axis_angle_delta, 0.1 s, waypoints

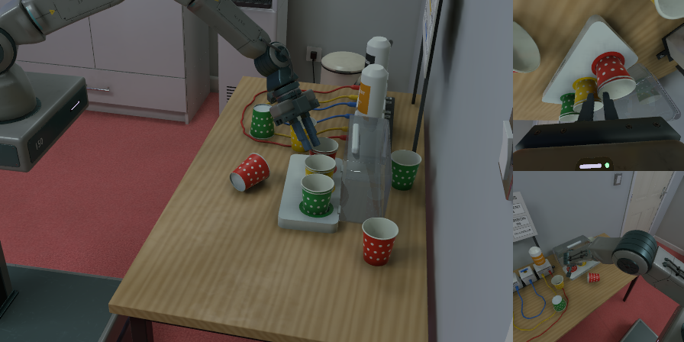R 776 124 106, 50 -34 -79, 69 72 13, 16. Base. Camera 857 -1207 856, -13 84 -53, 99 17 2

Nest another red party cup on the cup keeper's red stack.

position: -0.5 -0.1 2.5; rotation: 0.33 0.42 0.85 4.3
